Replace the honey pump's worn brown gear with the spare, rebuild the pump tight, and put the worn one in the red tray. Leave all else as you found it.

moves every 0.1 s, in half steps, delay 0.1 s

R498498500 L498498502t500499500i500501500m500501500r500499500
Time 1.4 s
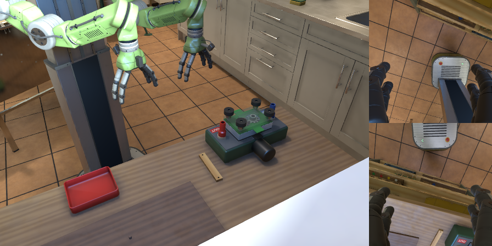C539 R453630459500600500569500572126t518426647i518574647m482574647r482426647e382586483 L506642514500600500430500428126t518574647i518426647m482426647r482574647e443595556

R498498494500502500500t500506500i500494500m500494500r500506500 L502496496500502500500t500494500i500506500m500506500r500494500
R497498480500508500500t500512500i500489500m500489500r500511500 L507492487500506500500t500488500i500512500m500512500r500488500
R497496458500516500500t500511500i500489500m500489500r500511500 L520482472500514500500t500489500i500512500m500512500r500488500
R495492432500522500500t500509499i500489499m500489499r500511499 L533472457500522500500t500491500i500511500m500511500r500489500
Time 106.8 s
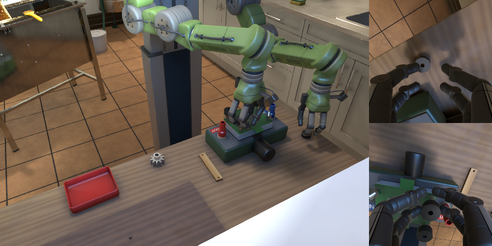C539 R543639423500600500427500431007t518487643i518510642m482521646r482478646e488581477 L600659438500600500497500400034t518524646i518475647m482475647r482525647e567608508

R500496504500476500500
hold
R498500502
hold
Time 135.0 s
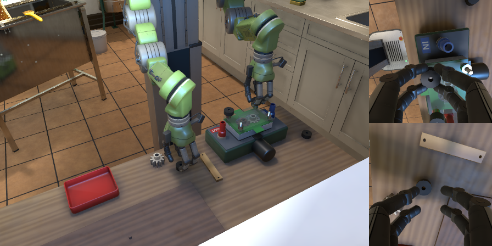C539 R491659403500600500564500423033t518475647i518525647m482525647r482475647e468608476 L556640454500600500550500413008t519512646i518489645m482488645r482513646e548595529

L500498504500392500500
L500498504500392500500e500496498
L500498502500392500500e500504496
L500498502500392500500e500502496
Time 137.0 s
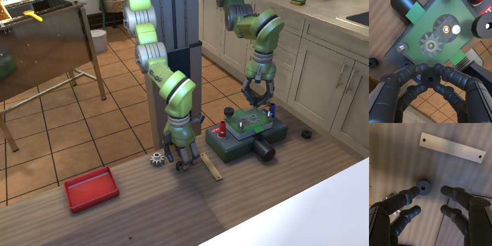C539 R491659403500600500564500423033t518475647i518525647m482525647r482475647e468608476 L556640453500600500401500515007t519512645i518488646m482489645r482512646e548594529

L498498504500418500500t499500500i500501500m500500501r500499500e500492500
L500498504500446500500t500501500i500499500m500499500r500501500
L500498504500476500500t500502500i500498500m500499500r500502500
Lt500502500i500498500m500498500r500502500
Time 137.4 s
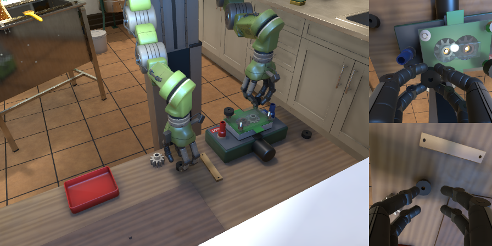C539 R492659403500600500564500423033t518475647i518525647m482525647r482475647e468608476 L556640454500600500407500464010t519514646i518487646m482487646r482514646e548592529

Lt500502500i500497500m500497500r500503500
Lt500506500i500493500m500494500r500506500
L500498502498510500500t500507500i500492500m500494500
L500498502498534500500t500505500i500495500
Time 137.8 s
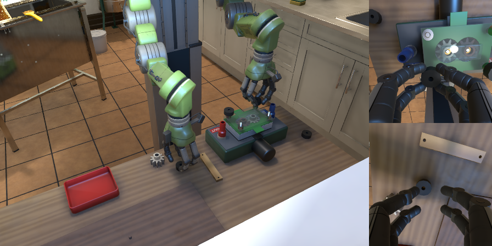C539 R491659403500600500564500423033t518475647i518525647m482525647r482475647e468608476 L556640454500600500407500464019t519518646i518483646m482483646r482518646e548592529

L500498502500562500500t500502501i500498501
L500500502500586500500
L498500502500600500500
L500500502500606498500
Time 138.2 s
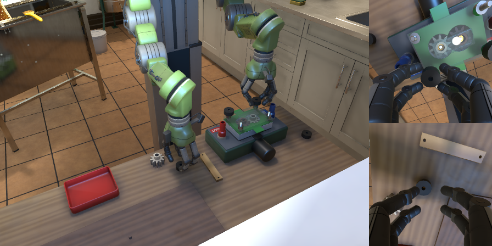C539 R491659403500600500564500423033t518475647i518525647m482525647r482475647e468608476 L556640454500600500401500514026t519521647i518479647m482480646r482520646e548595529

L500498502500608500500
L500498502500608500500
L500498504500606500500
L500498502500606500500e500504498
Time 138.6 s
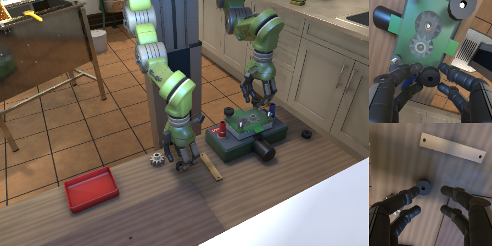C539 R491659403500600500564500423033t518475647i518525647m482525647r482475647e468608476 L556640454500600500442500581026t519521647i518479647m482480646r482520646e548598528

L500500502500608500500
L500500502500608500500e500500496
L500500502500606500500e500498498
L498498502500606500500e500496498
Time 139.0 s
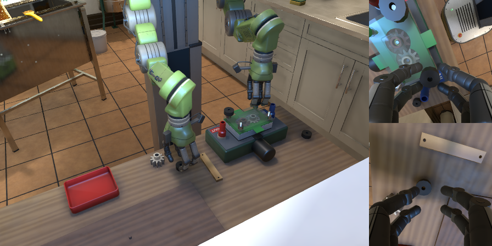C539 R491659403500600500564500423033t518475647i518525647m482525647r482475647e468608476 L556639454500600500518500598026t519521647i518479647m482480646r482520646e548598528

L500500504500608500500e500498498
L500498504500608500500
Re500502498 L500498502500606500500e500500498
L498498502500606500500e500498498
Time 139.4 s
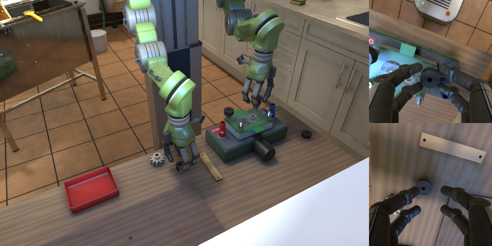C539 R491659403500600500564500423033t518475647i518525647m482525647r482475647e468608476 L556639454500600500583500555026t519521647i518479647m482480646r482520646e548598527

L498500502500608500500e500502498
L500500502498608500500e500502498
L500498502498606500500e500498498
L500498502500606498500e500498498
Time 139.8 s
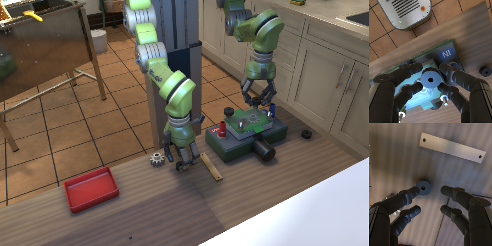C539 R491659403500600500564500423033t518475647i518525647m482525647r482475647e468608476 L556640454500600500598500479026t519521647i518479647m482480646r482520646e548598528

L500500504500608498500e500500496
L500498502500608500500e500500498
L500498502500608500500t500495500i500505500m500503501r500497501e500500496
L500498502500606500500t500494500m500504501r500496501e500500498
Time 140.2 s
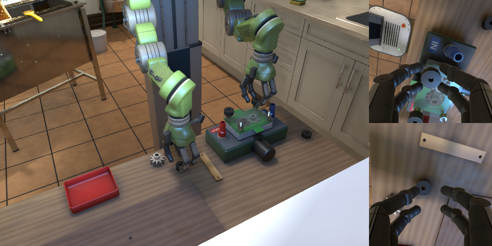C539 R491659403500600500564500423033t518475647i518525647m482525647r482475647e468608476 L556639454500600500553500415026t519521647i518479647m482480646r482520646e548598527

L500500502500600500500t500494500i500506500
Re500502498 L500498502498584500500t500495500i500505500m500506500r500494500e500500500
L500498504498560500500t500496499i500505498m500506498r500494498
L498498504500530500500t500493497i500511496m500511496r500489496
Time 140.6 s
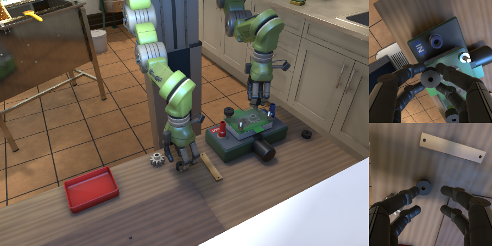C539 R492659403500600500564500423033t518475647i518525647m482525647r482475647e468608476 L556639454500600500487500401012t519514647i518485647m482484647r482516647e548598528

Lt499493496i500511495m500511495r500489495
Lt499492497m500511496r500489496
Lt499494498m500509497r500491497
L498498502500490500500t499495498i500506498m500507497r500493497
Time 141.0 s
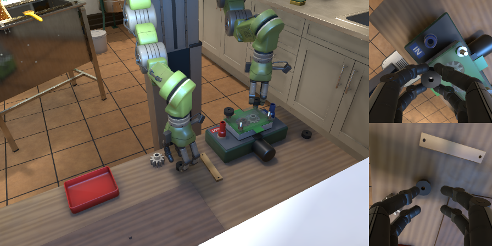C539 R492659403500600500564500423033t518475647i518525647m482525647r482475647e468608476 L556640454500600500480500402006t519512646i518490645m482487646r482513646e548599528

L498498502500468500500m500508497r500492497
R498498502 L500498502498442500500m500508497r500493497
L500498502498416500500t499494498i500507498m500509497r500492497
L500498502500402500500t500495498i500506498m500508497r500493497
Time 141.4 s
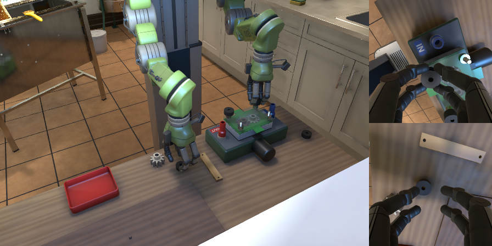C539 R491659403500600500564500423033t518475647i518525647m482525647r482475647e468608476 L556640454500600500520500402006t519512646i518490645m482487646r482512646e548596528

L500498502500398500500t500494498i500507498m500509497r500492497
L500498502500398500500t499493497i500508496m500511495r500490496e500492500
L500498502500398500500t499492497i500509496m500512495r500489496e500502498
L500498502500396500500t499493497
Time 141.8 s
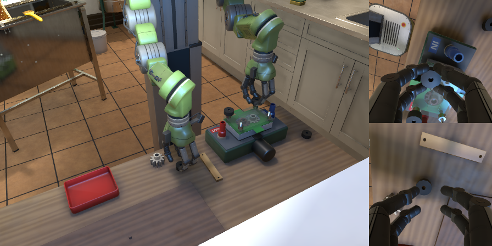C539 R491659403500600500564500423033t518475647i518525647m482525647r482475647e468609476 L556640454500600500582500443005t519512646i518490645m482487646r482512646e548594529

L500498502500396500500e500496498
Re500494500 L500498502500398500500r500490496e502504496
L500498504500398500500
L502498504500396500500t499494497i500508497m500510496r500491496e500498498
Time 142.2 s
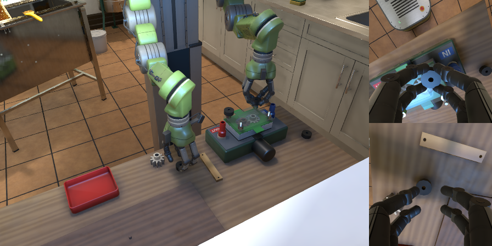C539 R491659403500600500564500423033t518475647i518525647m482525647r482475647e468608476 L556640454500600500599500517005t519511646i518490645m482487646r482512646e548593529

L500498504500396500500i500507497e502502498
L500496504498396500500e502500498
L500498504498396500500i500509497m500512496r500490496e502500498
L500498504500398500500t500493497i500509496m500512495e502500498
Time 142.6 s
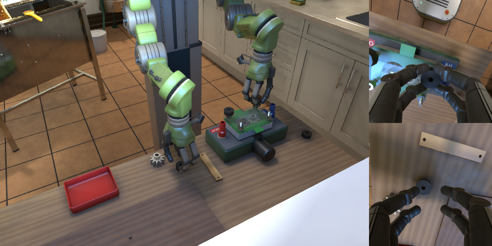C539 R491659403500600500564500423033t518475647i518525647m482525647r482475647e468608476 L556640453500600500559500581005t519511645i518490645m482487646r482511646e548594529

L500496504500398502500e502498496
L500498504500396502500e502502496
L500498504500396500500e500500498
L500496504500396500500e500498498
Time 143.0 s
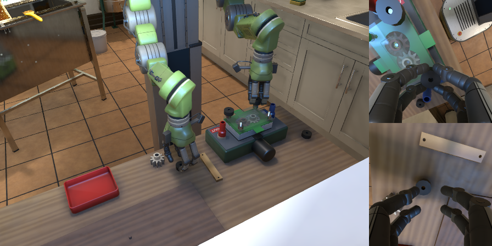C539 R491659403500600500564500423033t518475647i518525647m482525647r482475647e468608476 L556640453500600500485500599004t519510645i518490645m482487646r482511646e548594529

L500498504500398500500e500498498
L500498504500404500500t499495498i500508497m500511496r500491496e500498498
L500496504500418500500t499500500i500502499m500504498r500497498e500502498
L500498504500442500500t499505501i500495501m500498500r500503500
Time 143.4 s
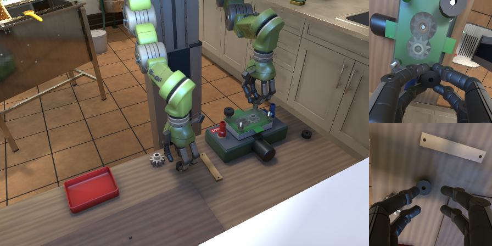C539 R491659403500600500564500423033t518475647i518525647m482525647r482475647e468608476 L556639453500600500425500566004t519510645i518490645m482487646r482512646e548594529

L500500504500472500500t499513502i500486502m500489501r500512501
L500500504500492500500t499519501i500480501m500483501r500518501
Lt499519501i500480501m500484501r500519501
Lt500509500i500491500m500492500r500509500
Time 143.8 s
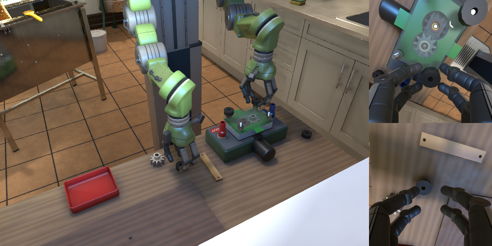C539 R491659403500600500564500423033t518475647i518525647m482525647r482475647e468608476 L556639454500600500417500556039t518528647i518473647m482473647r482527647e548593529

Lt500501500i500498500m500498500r500502500
L498500498t500497500i500502500m500501500r500498500
L493500492
L489500489
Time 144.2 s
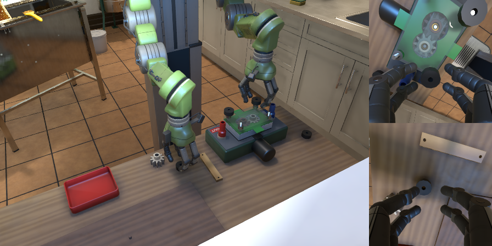C539 R491659403500600500564500423033t518475647i518525647m482525647r482475647e468608476 L556639453500600500417500556042t518529647i518471647m482471647r482529647e548593528

L487500485
L489502487
L494500494
hold
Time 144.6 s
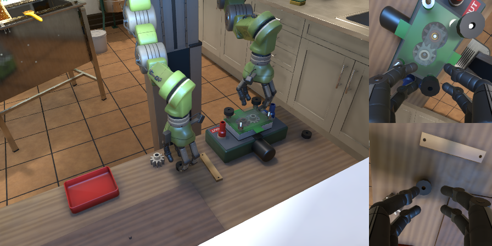C539 R491659403500600500564500423033t518475647i518525647m482525647r482475647e468608476 L554640450500600500417500556041t518529647i518471647m482471647r482529647e547593525

hold
Lt500495500i500504500m500505500r500495500
Lt500494500i500505500
L500498502t500494500i500505500m500506500r500495500
Lt500494500i500505500m500506500r500495500
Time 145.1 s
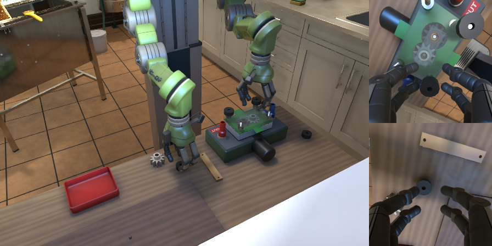C539 R491659403500600500564500423033t518475647i518525647m482525647r482475647e468608476 L554640450500600500417500556033t518524647i518475647m482475647r482525647e547593525

Li500505500m500506500r500495500
Lt500498499i500502499m500503499r500497499
Lt500496498i500506498m500508497r500493497
Lt500494497i500510496m500513495r500488495
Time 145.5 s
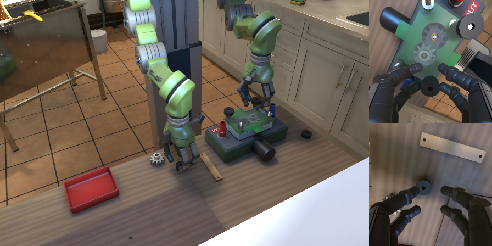C539 R491659403500600500564500423033t518475647i518525647m482525647r482475647e468608476 L554640450500600500417500556024t518519646i518479646m482477647r482523647e547593525

L500498502500494500500t500493498i500510497m500514495r500487496
Re500498498 L502498502500482500500e502504496
L504496500500470500500
L506496500500464500500t500507503i500492504m500503501r500497501
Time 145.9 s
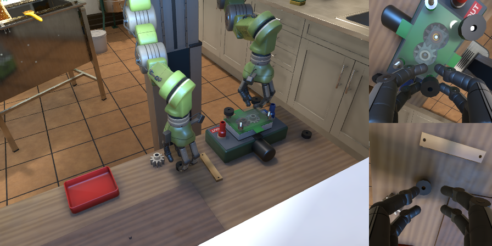C539 R491659403500600500564500423033t518475647i518525647m482525647r482475647e468608476 L554640450500600500413500549007t518512644i518489643m482478646r482522646e548593525

L506496500500462500500m500504501
L506496502498460500500t500506502m500505500r500495500
L506494502498460500500i500497501m500506499
L504494502500462500500m500507498r500493499
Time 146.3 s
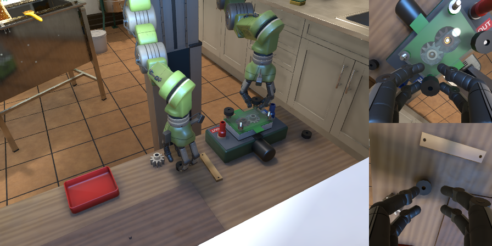C539 R491659403500600500564500423033t518475647i518525647m482525647r482475647e468608476 L555639449500600500402500521021t518519647i518481647m482477648r482523648e548591525

L504496502500464500500
L506496502500464500500m500508497r500492498
L504498504500470500500m500509497
L502498504500484500500r500491497
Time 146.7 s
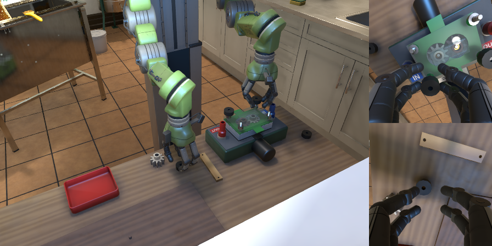C539 R491659403500600500564500423033t518475647i518525647m482525647r482475647e468608476 L556638449500600500400500494022t518519647i518481647m482478648r482523648e548589525

Lm500509497r500490497
L500498502m500510497
Lr500489497
Lm500511497r500489496
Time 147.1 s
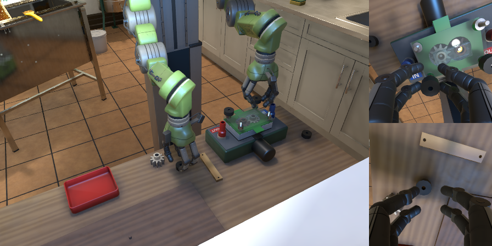C539 R491659403500600500564500423033t518475647i518525647m482525647r482475647e468608476 L557638449500600500401500490022t518519647i518481647m482478647r482522648e548588525

R502494506500502500500e500488502 L500494502m500512496r500488496
R507486510500504500500 L500482502e500492496
R517474519500510500500 L511472511500504500500m500513496r500488496e502500502
R528458530500516500500 L532474532500516500500r500487496e507514514
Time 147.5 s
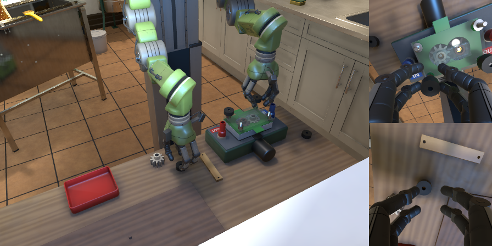C539 R492658404500600500562500422033t518475647i518525647m482525647r482475647e468606477 L557636449500600500400500490022t518519647i518481647m482478647r482522647e548588525

R539440537500522500500 L552480548500526500500m500514496e510522527
R545430545500526500500 L567490561500532500500m500514495r500486495e513526535
R550426548500528500500 L571500565500534500500m500515495e511526535
R552428550500530500500 L567510559500536498500r500485495
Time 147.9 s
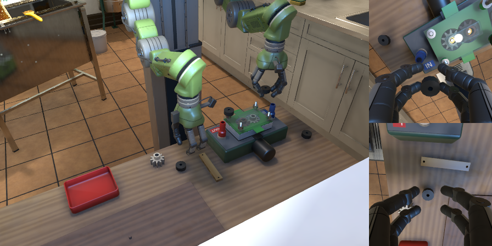C539 R501644412500600499548500412033t518475647i518525647m482525647r482475647e470602481 L569632460500600499401500510022t518519647i518481647m482478647r482522647e551593533

R554438554502530500500 L556526550502536498500m500516495r500485495
R560450558502530500500 L545542541502536500500
R565466563502532500500 L534560532502536500500m500517494r500484494e500532522
R569482567500532498500e512474527 L524576522500536498500e495540520
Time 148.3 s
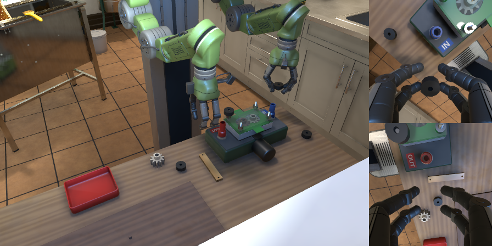C539 R514632424499600499527500404033t518475647i518525647m482525647r482475647e474597485 L580640470499600500407500537022t518519647i518481647m482478647r482522647e551600538

R567494567500528498500 L515586517500534498500m500518494r500483494
R563498562502524498500 L513588515500534498500r500483494
R550498550502520500500 L511582513500528500500m500519494r500482494
R533500534500514500500 L507566508498518500500m500519493
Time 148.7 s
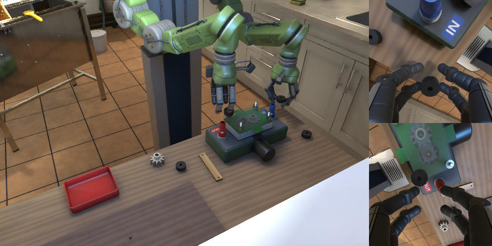C539 R528631438500600500507500400033t518475647i518525647m482525647r482475647e477595489 L584658473500600500419500559022t518519647i518481647m482478647r482521647e551609541

R517500519500508498500 L502550504m500520493r500482493
R507498508 L498536502500502498500r500481493
L496520500
L496508500m500521492r500480493
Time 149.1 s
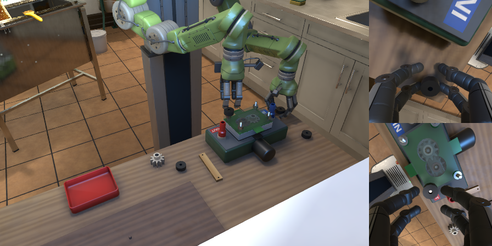C539 R532631441500600500502500400033t518475647i518525647m482525647r482475647e478596489 L585669474500600500423500563022t518519647i518481647m482478647r482521647e550612542

hold
Lm500522492
Lr500479493
Lm500523492r500479492
Lm500523491
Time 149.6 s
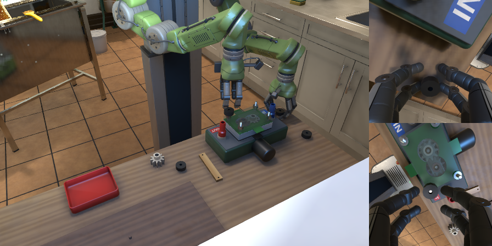C539 R532631441500600500502500400033t518475647i518525647m482525647r482475647e478596489 L585669474500600500423500563022t518519647i518481647m482479647r482521647e550612543

R496500500 L498498500r500478492
Lm500524491
Lr500477492
Lr500477491
Lm500525490r500476491
R498500502
R500508502
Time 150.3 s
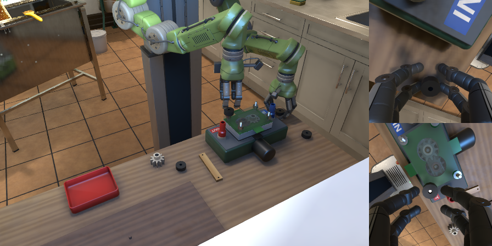C539 R531631441500600500502500400033t518475647i518525647m482525647r482475647e477596489 L585669474500600500422500563022t518519647i518481647m482479647r482522647e550612542

R500518504 Lr500475490
R500528504500498500500 Lm500526490
R500534502 Lr500474490
R500532502 Lm500526489
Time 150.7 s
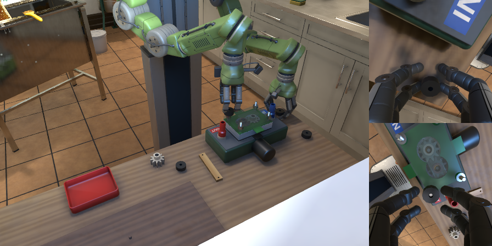C539 R532637441500600500503500400033t518475647i518525647m482525647r482475647e477600489 L585669474500600500422500563022t518519647i518481647m482479647r482522647e550612542

R498526502
R498514502500500500500 Lm500527489r500473489
hold
Lr500472489
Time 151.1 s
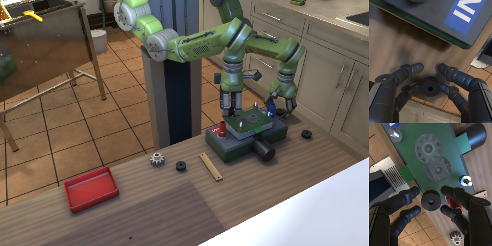C539 R532640441500600500503500400033t518475647i518525647m482525647r482475647e477603490 L585669474500600500422500563022t518519647i518481647m482479647r482521647e550612542

Rt500503500i500498500m500498500r500503500
Rt500508500i500492500m500492500r500508500 Lm500528488r500472488
Rt500507500i500494500m500494500r500506500 Lr500471488
Rt500505498i500493498m500493498r500507498
Rt500502500i500499500m500498500r500502500 Lm500529488
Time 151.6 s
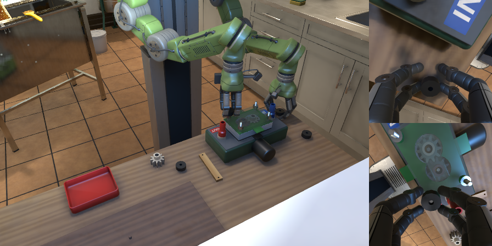C539 R532640441500600500503500400019t518483646i518518646m482519646r482481647e477603490 L585669474500600500422500563022t518519647i518481647m482479647r482521647e550612542

Rt500504500i500496500m500495500r500505500 Lm500529487r500470487
Rt500503501m500497501
Rt500503500i500496500m500496500r500504500 Lm500530487
Rt500502499i500497499m500497499r500503499 Lr500469487
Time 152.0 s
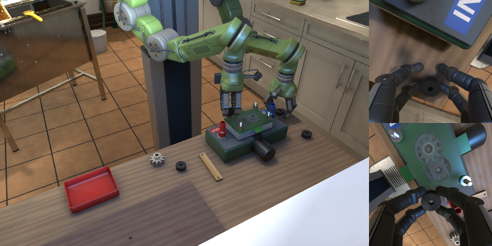C539 R532640441500600500503500400012t518486647i518515646m482515647r482486647e477603490 L585669474500600500422500563022t518519647i518481647m482479647r482521647e550612542

Rt500505498i500493498m500492497r500507497
Lm500530486r500469486
Rt500505498i500493497m500492497r500507497 Lm500531486
Rm500492497 L498498502r500468486
hold
R498498502i500495498
R498498502500496500500 Lm500532485r500468485
R498498502500476500500 L498500502r500467485
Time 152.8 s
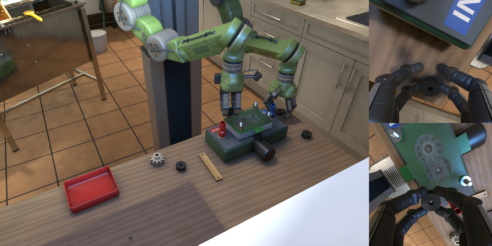C539 R532641441500600500504500400009t518488646i518513645m482514646r482488645e477603490 L585669474500600500422500563022t518519647i518481647m482479647r482521647e550612543

R498498502500450500500 L498502502t500502500i500498500m500530486r500469486
R498498502500422500500 Lt500508500i500492500m500525488r500475488
R498498502500402500500i500494498 Lt500511500i500489500m500520489r500479489
R500498502500394500500i500493497r500507497 Lm500519489r500481489
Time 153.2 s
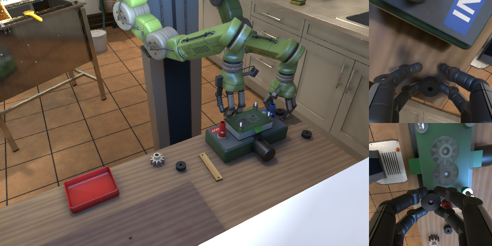C539 R532641441500600500555500416008t518488645i518513645m482513646r482488645e477601490 L584670474500600500423500563034t518526647i518475647m482478646r482521646e550612543

R500498502500392500500t500505498i500491497m500491497r500509497 Lm500517491r500483491
R498498502500390502500t500506498i500490496m500490496r500510496 Lm500516492r500484492
R500498502500390502500 Lm500515494r500486494
R500498502500392500500 Lm500513495r500487495
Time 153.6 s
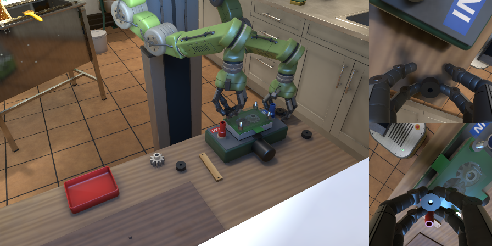C539 R532641441499600500598501482007t519489646i518512645m482512646r482488645e476597491 L584670474500600500422500563044t518530647i518470647m482478644r482521644e550612543

R498498502502392500500 Lm500512496r500489496
R498498502500392500500i500492497 Lm500510497r500490497
R500498502500392500500 Lm500509498r500492498
R500498502500392500500 Lm500508498r500493498
